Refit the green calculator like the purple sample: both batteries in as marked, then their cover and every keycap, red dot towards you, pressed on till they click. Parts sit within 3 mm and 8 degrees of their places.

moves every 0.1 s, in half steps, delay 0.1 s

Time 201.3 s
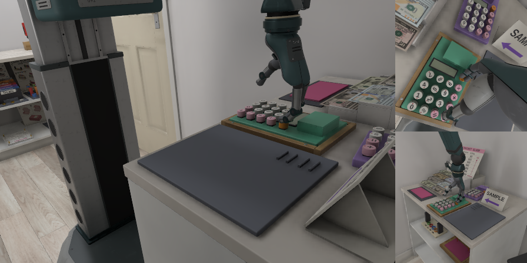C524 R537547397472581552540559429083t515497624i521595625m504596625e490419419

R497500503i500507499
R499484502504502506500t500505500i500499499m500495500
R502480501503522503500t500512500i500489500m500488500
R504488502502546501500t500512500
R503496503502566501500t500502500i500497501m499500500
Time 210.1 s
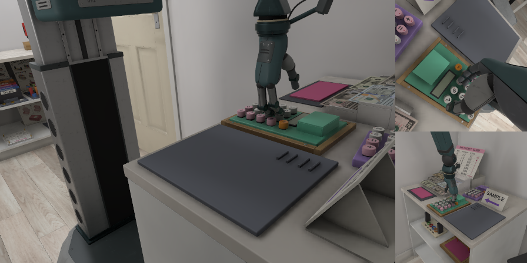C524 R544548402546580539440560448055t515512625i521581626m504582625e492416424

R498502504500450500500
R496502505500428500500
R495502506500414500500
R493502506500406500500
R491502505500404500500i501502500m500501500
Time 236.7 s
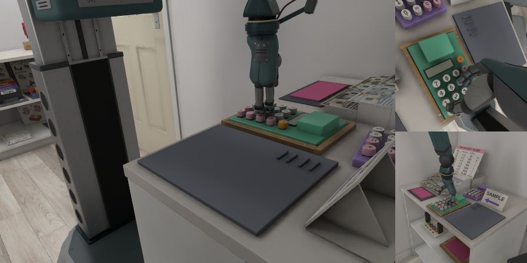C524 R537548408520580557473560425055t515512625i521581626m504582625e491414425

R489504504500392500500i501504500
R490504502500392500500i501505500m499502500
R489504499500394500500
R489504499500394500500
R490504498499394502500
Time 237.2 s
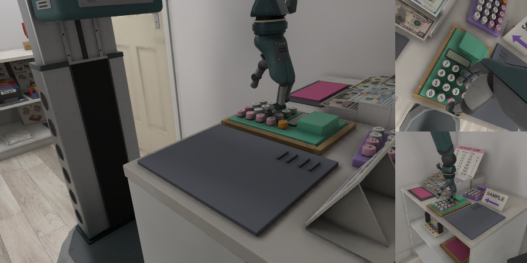C524 R533548408467580549545560434055t515512625i521582625m504583625e492415424

R493504497501400503500
R493504497501412503500
R495504498500438500500m500500501
R496504498500468500500m501500501
hold
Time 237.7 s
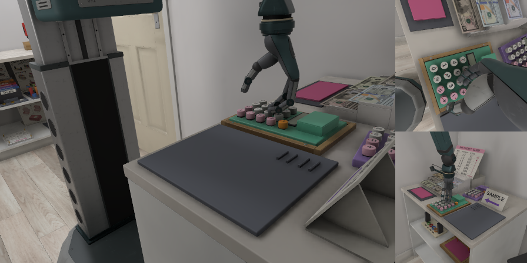C524 R531548406443581514578559480056t515512625i521582625m504583625e493417425

R497504501501498503500i500505499
hold
hold
Ri500504500
hold
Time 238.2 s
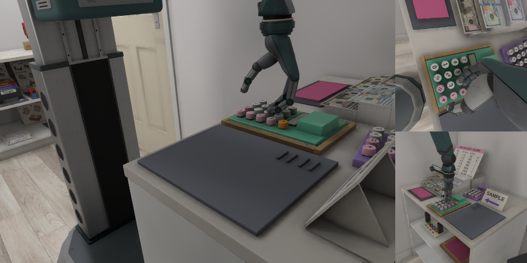C524 R531548406442580514578559481056t515512625i521583624m504582626e493417425

R497504501502492501500i500504501m500501500
R498504499501480503500
R498504499501478503500
R498504499500486500500
hold
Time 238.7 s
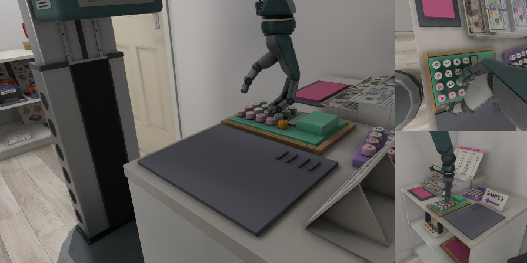C524 R531548405441580507580559490055t515512625i521582625m504582626e493417425

hold
R495514502501500503500i501504501
R493520506
R491520505m500501500
R491514505i501507500m500503500
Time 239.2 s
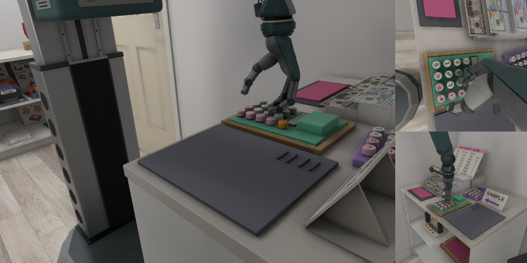C524 R531549405442581506580558490053t515512625i521579626m504580625e494417425

R492498503
R495482502503504503500i502509500m500504500
R497482501501528503500
R500490500501558503500i501500500m500499500
R500498500502584501500i499496500
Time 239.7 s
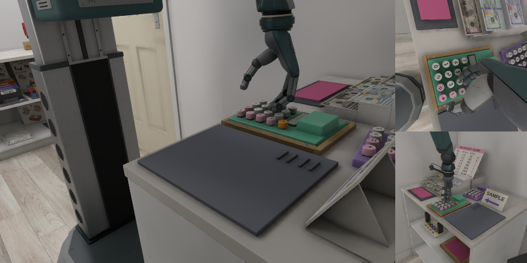C524 R530546406443580519576560474059t515512625i522587626m504584625e492415425

R502500501500598500500i499495500
R502500501500604500500
R503500499500606500500
R503500497500606500500
R504500495500606500500
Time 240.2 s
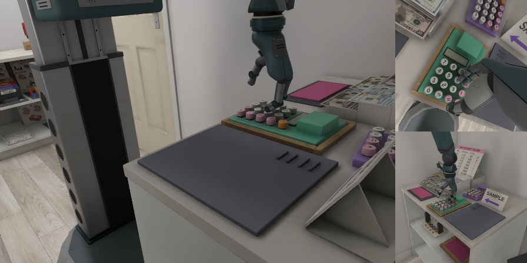C524 R533546408481580557526560424056t515512625i521583626m504582625e490413424

R502500495500604500500
R504500491500606500500
R502500490500606500500
R501500487500606500500
R500500487500606500500
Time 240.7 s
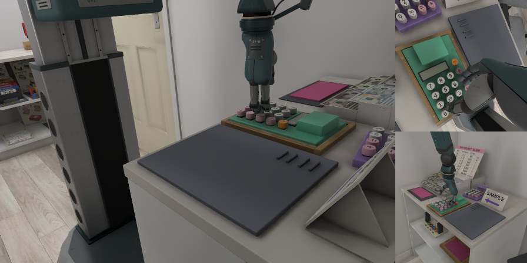C524 R535546405530580552460560431056t515512625i521583626m504582625e489411424

R500500487500606500500
R498500486500606500500
R495500487500604500500
R493500486500594500500
R494500489500576500500
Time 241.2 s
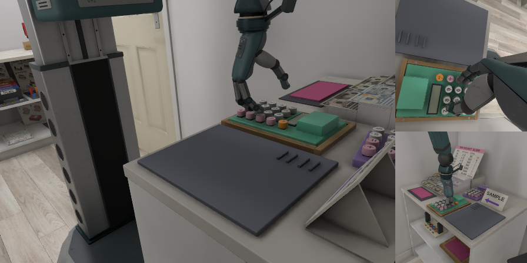C524 R536546400560580501420560498056t515512625i521583626m504582625e489410425

R497506492500546500500
R499510497
R498512499
R497510501
hold
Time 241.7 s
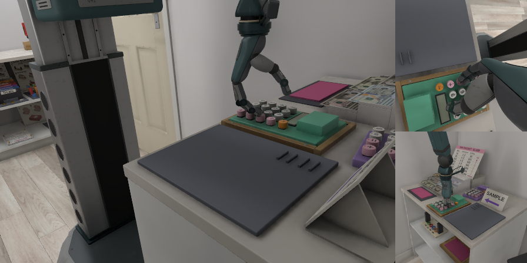C524 R535548398559580489422560514055t515512625i521581626m504582625e490412425

R500504500500496500500
R501504503500472500500
R502502505500446500500
R504502506500422500500i499503500
R503502508500406500500
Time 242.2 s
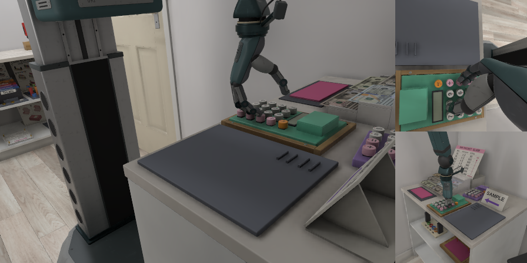C524 R535548400560580505420560494054t515512625i521580625m504582625e490412425

R500502509500400500500i499503500
R498502510500398500500i500503500
R496504509500398500500i500503500
R494504508500398500500i500503500
R492502507500398500500
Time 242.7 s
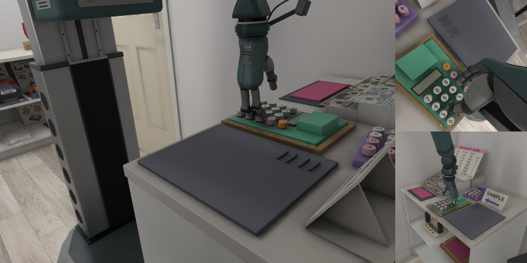C524 R533548404530580552460560431055t515512625i521581625m504582625e489413422

R490502507500398500500i500504500
R489504504500400500500
R489504504500400500500i501504500
R490504502500398500500
R489502499500398500500
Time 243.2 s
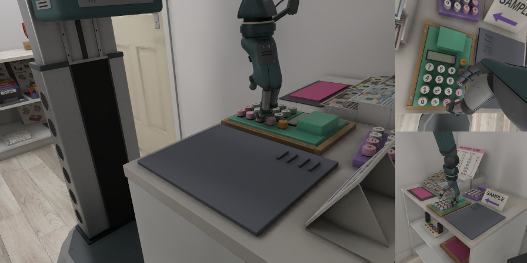C524 R529548405483580558523560423055t515512625i521582625m504582625e489414421

R490502498500398500500
R490504498500400500500
R493504497501410503500
R493504497501426503500
R495504498501456503500i500504501
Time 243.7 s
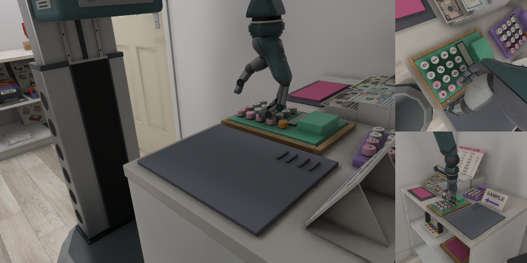C524 R526548402445580523574560469055t515512625i521582625m504582625e490416422

hold
R497504501500496500500
hold
hold
R496504500501488503500
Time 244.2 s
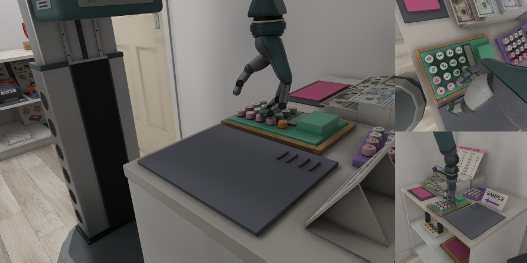C524 R526548402444581518577559475055t515512625i521582626m504582625e490415422

R496504500501476503500
Ri501504500
R496504500501492503500
hold
hold
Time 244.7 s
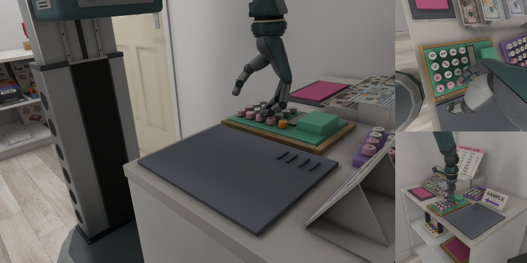C524 R526548401442580512579560483055t515512625i521582626m504582625e491416422

R494514504
R493522506i501504499
R490520507
R490514507m500502501
R491496505i501507501
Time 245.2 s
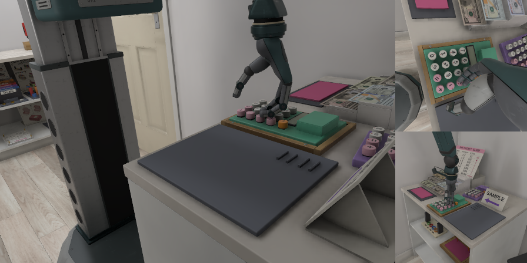C524 R526549401443581511579559483053t515512625i521580624m504580624e491416422

R495482502503494503500i501507501m500504502
R496482500501474503500i501506501
R495490502501452503500i500499500m500500499
R492496503501430503500i499496500m500499499
R490498502500416500500
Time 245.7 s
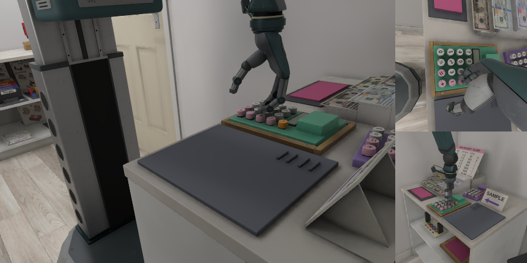C524 R524546401440580494579560508057t515512625i522585625m504583625e490414424

R490500502500410500500
R490500502500408500500
R492500503500406500500i500499500
R494500504500408500500
R497500503500422500500
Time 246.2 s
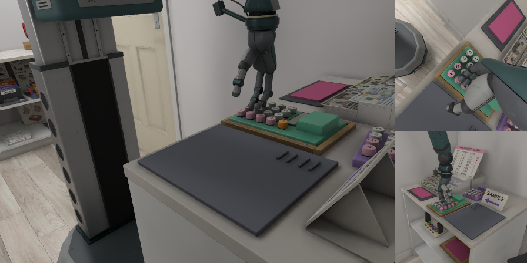C524 R523546400464580451548560564056t515512625i521583625m504582625e490411427

R497500503500438500500
R499504502500462500500
R499510502
R500512500
R500512500
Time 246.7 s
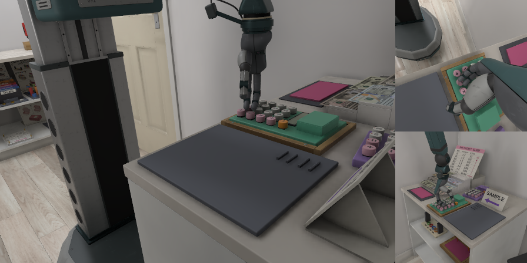C524 R523548400480580443527560575056t515512625i521582625m504582625e491411428

hold
R498504499500506500500
R497502501500530500500
R495502502500560500500i500502500m500501501
R493502506500586500500i500503500
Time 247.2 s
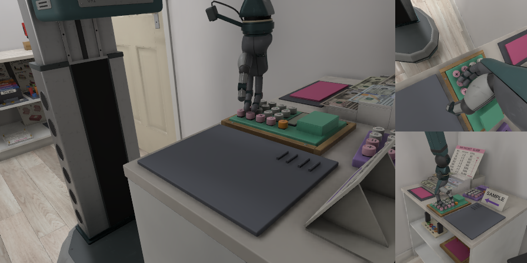C524 R523548401473580446537560571054t515512625i521580625m504582625e491412427

R495502506500600500500
R497502507500606500500i501503500
R496502509500608500500i501503500
R498504510500610500500i501503500m500502500
R500504509500610500500i500503500
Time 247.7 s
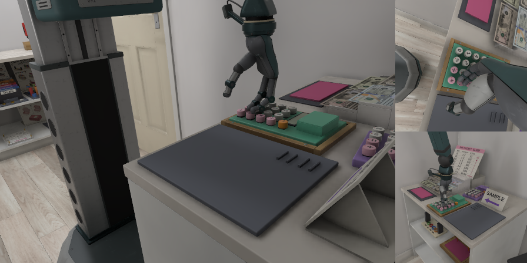C524 R520548405441580488579560515055t515512625i521581625m504582625e491413425

R503502508502610501500
R503502508502606501500i500504501
R504504506500596500500
R502504505500580500500
R501504503502548501500i500505500
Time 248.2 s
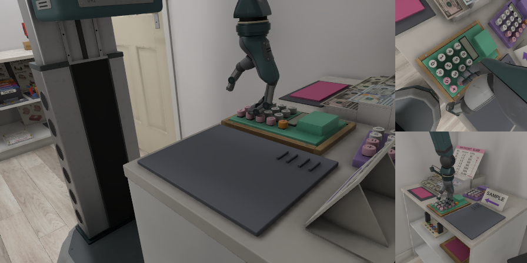C524 R522548409458580542558559444055t515512625i521581626m504582625e489412423

hold
hold
R497504501500502500500i500506500
hold
Ri500507500
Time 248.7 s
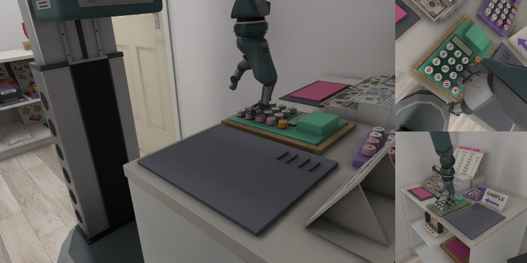C524 R523548409461581545553559439055t515512625i521581626m504582625e489412423

R498504499501502503500
R500504500501516503500
R502504501502532501500i499507499
R502504501500540500500
R502504501500538500500i499508499
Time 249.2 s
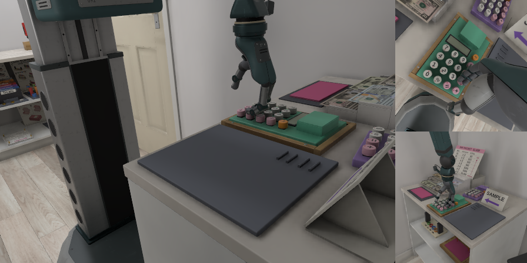C524 R523548409468580550544560433055t515512625i521582625m504582625e488412423

R500504500502526501500i500507500m499501501
hold
hold
hold
R495512502
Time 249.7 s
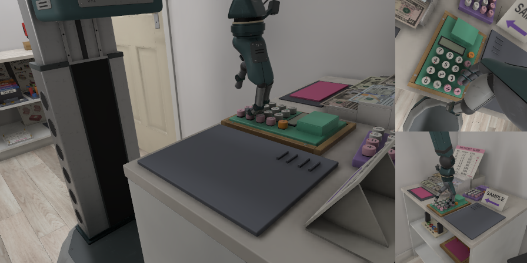C524 R524548410476580554534559427055t515512625i521583625m504582626e488411423

R493520501
R492520503
R494514504i500508501m500504501
R495496502i500510501m500506501
R498482504503498503500
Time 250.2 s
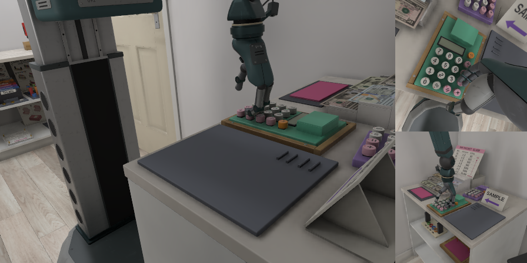C524 R524549409476581554534559427055t515512625i521582625m504581626e488411423

R505482504501482503500m500504500
R507490508501460503500i500501500m500499499
R512498512501440503500i500495500
R515500516500428500500i500494500
R513500515500432500500i500495500m500499500
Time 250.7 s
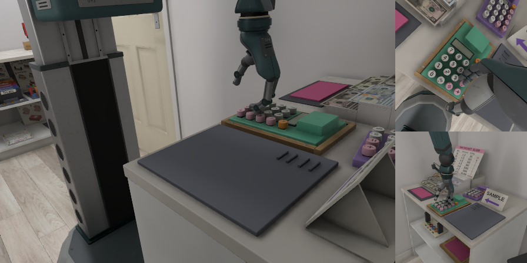C524 R525546411456580541559560445057t515512625i521585626m504583625e490411426

R510500511500446500500i500497500
R506504505500468500500
R502510501
R498512499
R498510499
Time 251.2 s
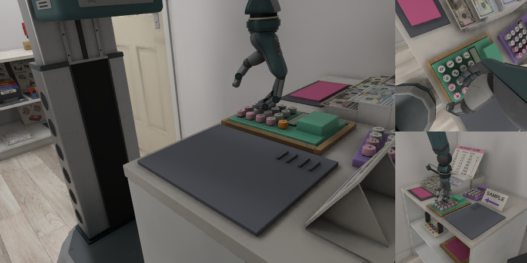C524 R526548412447580528571560462056t515512625i521582626m504583625e492413427

R500506500
R499504502500504500500
R499504502500520500500
R501502503500538500500i500502500
R503502503502550501500i500503500
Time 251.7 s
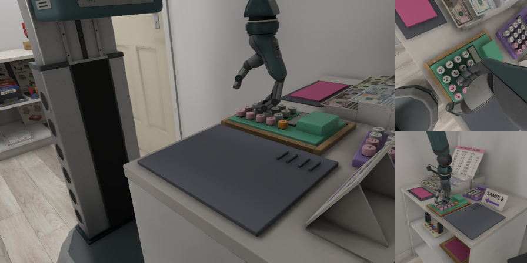C524 R527548413452580535565559453054t515512625i521580625m504582625e491413426

R503502503502548501500
R501502503502532501500
Ri500504500
Rm501501501
R498502499500500500500
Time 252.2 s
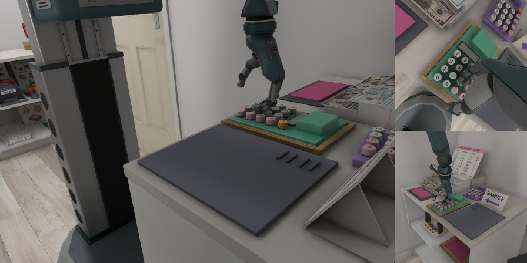C524 R528548414461580545553560440054t515512625i521581625m504582625e491413426

Ri500504500
Rm500502500
R497504501i500504500
R497512503i500505500
R495520502
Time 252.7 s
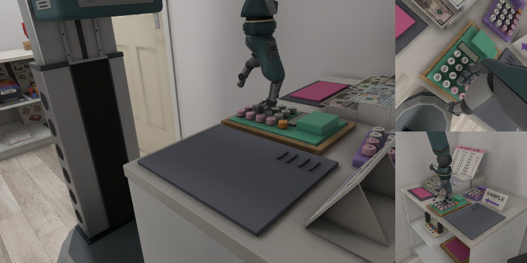C524 R528549413461581545553559439054t515512625i521581625m504581625e491413426

R494520504
R494512504m500504501
R496496505i501509501m500506501
R500480504503502503500m500507501
R513480510501516503500i501508500
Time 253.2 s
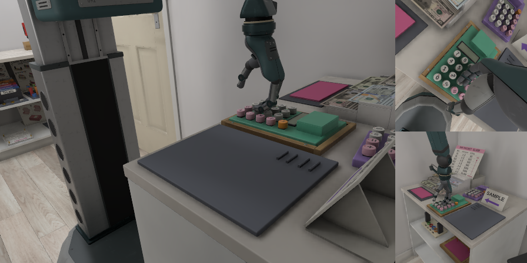C524 R528548414462581545553559439058t515512625i521585626m504584625e491412427

R523490517501532503500i500501500m500499500
R527498523502540501500i499496500m500497500
R527502523500538500500i499495500
R518504515500524500500i500496500
R506508505i500498500
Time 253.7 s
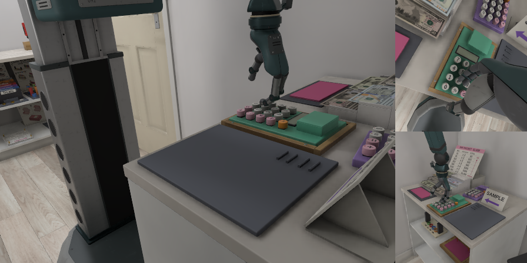C524 R534547419475580555533560427056t515512625i521583626m504583626e493412430

R500512500
R498512499
hold
R497504501500496500500
R496504500500474500500
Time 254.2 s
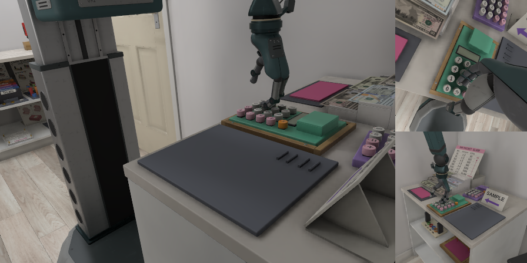C524 R534548419475580554534560427055t515512625i521581625m504582625e493413429

R493502501500448500500i500502500
R492502498499424502500
R492502498499410502500
R493502497499414502500i500503500m499501500
R494502495499430502500
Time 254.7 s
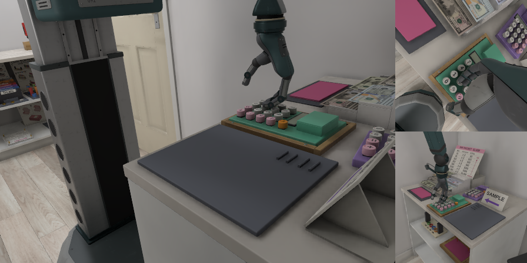C524 R532548417448580529570559461055t515512625i521581625m504582625e494414430

R495504496501458503500m499502500
hold
R497504501500496500500m500502500
R497502501i501503500
Ri501504500
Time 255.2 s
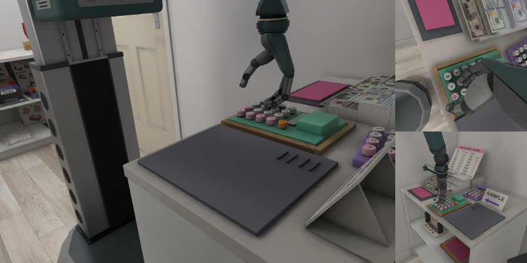C524 R531548416444580519576559475055t515512625i521581625m503582625e494415430

Rm501502500
R497506501
R496514500
R495520502
R492518503
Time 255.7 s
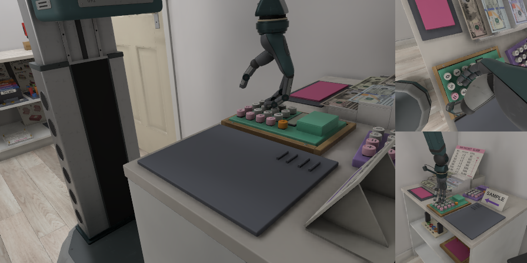C524 R531549416444581518577559474053t515512625i521580625m504580624e495415430

R492510503i500506501
R495494502i500508501m500505502
R498480504i500508501m500505502
R511482509501496503500i500507500
R521490516501494503500i500499500m500499500
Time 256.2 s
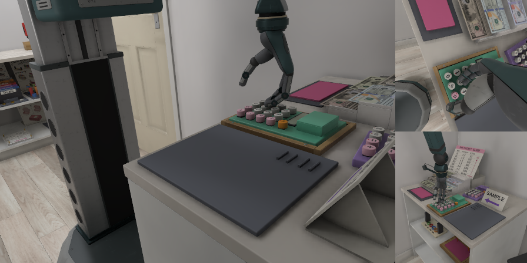C524 R532546417444581518577559475059t515512625i521587626m504585626e494413431

R523498522501492503500i500496500m500498499
R521500521500492500500
R514504513i500497500
R505510504
R500512500
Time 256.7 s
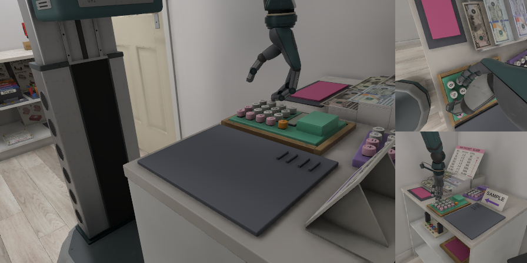C524 R536547421442580516577560479056t515512625i521583626m504583625e496415434

R498512499
hold
R497504501500504500500
R499502502500518500500i500502500
R499502502502530501500
